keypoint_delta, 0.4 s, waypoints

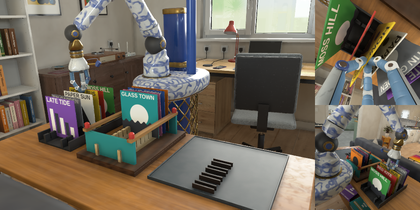R -357 293 1222, 3 100 5, -53 5 -84, 0, tips 0 -10 147, 6 5 146, -6 5 146. Base. Camera 502, -1 30 95, 100 4 0

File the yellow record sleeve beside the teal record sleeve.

R519420480500500496504500504t500510495i488492492m512491492 B500500500
